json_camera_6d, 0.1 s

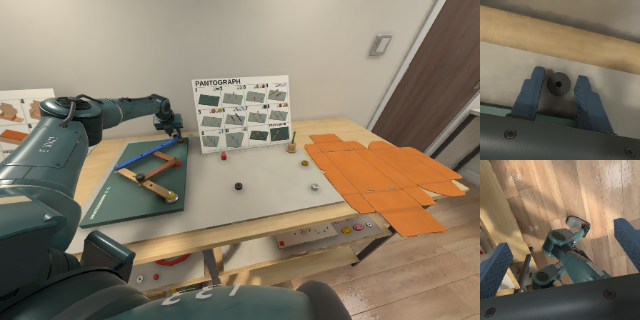R 482 282 152, 0 78 63, 17 62 -77, 110. L -321 -131 788, -10 37 93, 98 -13 16, 34. Base. Camera 427, 0 -78 -63
{"right": {"position": [0.482, 0.282, 0.152], "rotation": [0.986, -0.104, 0.132, 0.169, 0.618, -0.768], "gripper": 0.110}, "left": {"position": [-0.321, -0.131, 0.788], "rotation": [-0.175, -0.922, 0.346, 0.980, -0.128, 0.156], "gripper": 0.034}, "base": [0.000, 0.000, 0.000]}

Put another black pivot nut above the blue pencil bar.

{"right": {"position": [0.482, 0.282, 0.152], "rotation": [0.986, -0.104, 0.132, 0.168, 0.618, -0.768], "gripper": 0.110}, "left": {"position": [-0.321, -0.127, 0.791], "rotation": [-0.175, -0.922, 0.346, 0.980, -0.128, 0.155], "gripper": 0.034}, "base": [0.000, 0.000, 0.000]}
